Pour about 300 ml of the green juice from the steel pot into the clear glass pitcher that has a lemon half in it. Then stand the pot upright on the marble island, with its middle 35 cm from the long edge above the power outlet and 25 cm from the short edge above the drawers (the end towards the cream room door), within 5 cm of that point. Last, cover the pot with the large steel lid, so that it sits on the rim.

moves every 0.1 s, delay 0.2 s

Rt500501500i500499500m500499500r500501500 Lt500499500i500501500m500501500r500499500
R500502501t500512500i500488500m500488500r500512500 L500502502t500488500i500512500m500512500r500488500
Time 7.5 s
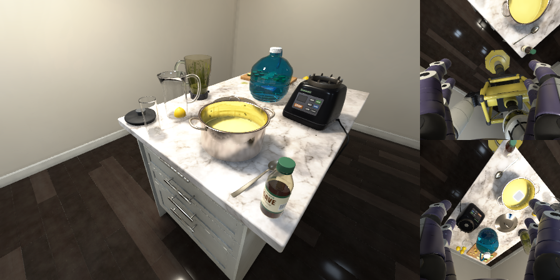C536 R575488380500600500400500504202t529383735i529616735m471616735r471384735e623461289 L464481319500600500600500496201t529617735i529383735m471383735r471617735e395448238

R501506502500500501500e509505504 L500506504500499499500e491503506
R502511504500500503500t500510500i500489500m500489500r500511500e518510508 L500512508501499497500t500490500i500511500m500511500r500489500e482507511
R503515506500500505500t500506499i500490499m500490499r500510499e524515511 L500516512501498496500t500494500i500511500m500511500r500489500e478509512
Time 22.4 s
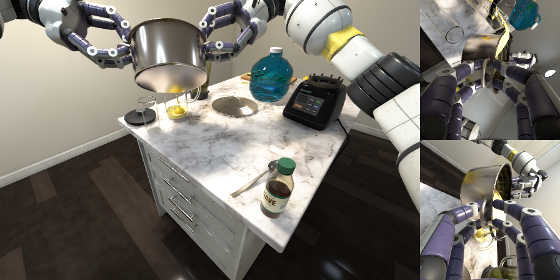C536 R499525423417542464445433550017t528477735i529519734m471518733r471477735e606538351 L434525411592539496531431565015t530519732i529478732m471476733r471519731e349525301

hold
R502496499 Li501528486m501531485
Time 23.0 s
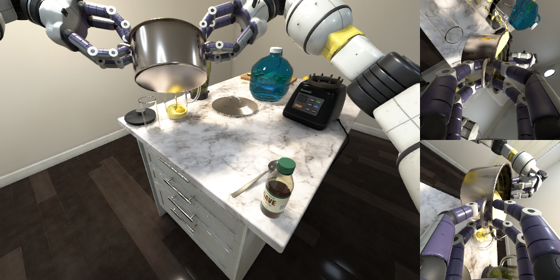C536 R499525423417542464445433550017t528477735i529519734m471518733r471477735e606538351 L435525411592538496531431565015t530519733i529478732m471476733r471519731e349525301

hold
hold
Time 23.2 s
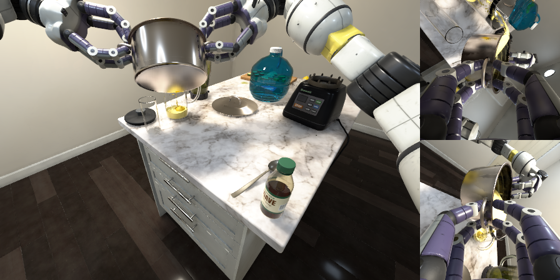C536 R499525423417542464445433550017t528477735i529519734m471518733r471477735e606538351 L435525411592538496531431565015t530519733i529478732m471476733r471519731e349525301

hold
hold
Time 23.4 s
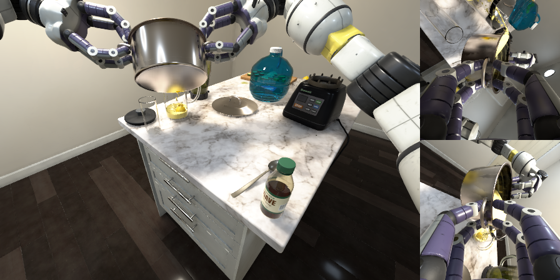C536 R499525423417542464445433550017t528477735i529519734m471518733r471477735e606538351 L435525411592538496531431565015t530519733i529478732m471476733r471519731e349525301

hold
hold
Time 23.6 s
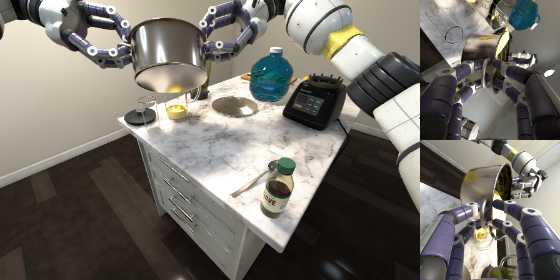C536 R499525423417542464445433550017t528477735i529519734m471518733r471477735e606538351 L435525411592538496531431565015t530519733i529478732m471476733r471519731e349525301

hold
R501496498498499500500
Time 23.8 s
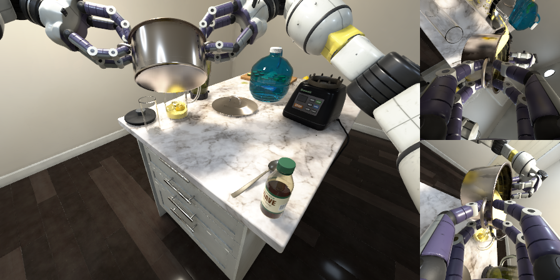C536 R499525423417542464445433550017t528477735i529519734m471518733r471477735e606538351 L435525411592538496531431565015t530519733i529478732m471476733r471519731e349525301

R501496499 L499497499498501501500
R501496499498499500500
